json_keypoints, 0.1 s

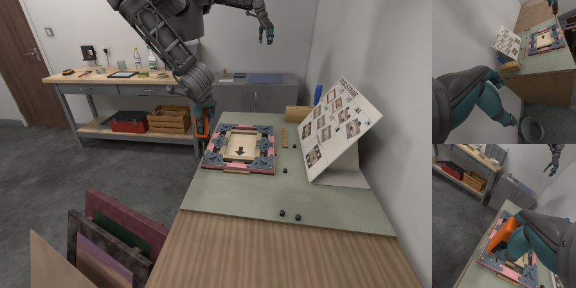R 197 -462 1035, -7 2 -100, 1 100 2, 36, tips 15 20 124, 24 71 125, 6 71 125, -10 44 56. L 379 400 1196, 1 0 -100, -57 82 -1, 80, tips 14 0 125, 23 -94 126, 6 -94 125, -10 -40 66. Base. Camera 409 -1156 1392, -20 83 -52, 98 21 -5
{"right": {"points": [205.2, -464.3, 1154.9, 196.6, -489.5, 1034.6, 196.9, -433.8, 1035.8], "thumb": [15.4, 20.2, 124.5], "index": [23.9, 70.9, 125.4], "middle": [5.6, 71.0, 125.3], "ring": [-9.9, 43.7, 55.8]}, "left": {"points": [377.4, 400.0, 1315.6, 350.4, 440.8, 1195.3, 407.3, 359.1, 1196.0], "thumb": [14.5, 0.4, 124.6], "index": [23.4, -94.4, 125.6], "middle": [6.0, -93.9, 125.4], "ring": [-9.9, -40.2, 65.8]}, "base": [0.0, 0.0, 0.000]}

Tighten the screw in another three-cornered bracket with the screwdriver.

{"right": {"points": [204.6, -465.2, 1155.9, 195.9, -482.6, 1035.7, 196.2, -442.0, 1036.7], "thumb": [19.8, 55.3, 113.4], "index": [21.4, 52.5, 120.4], "middle": [5.0, 54.2, 119.3], "ring": [-9.8, 43.1, 55.8]}, "left": {"points": [377.3, 400.2, 1315.9, 350.3, 441.0, 1195.5, 407.3, 359.2, 1196.3], "thumb": [14.4, -0.4, 124.6], "index": [23.4, -94.6, 125.6], "middle": [6.0, -94.1, 125.4], "ring": [-9.9, -40.1, 65.1]}}
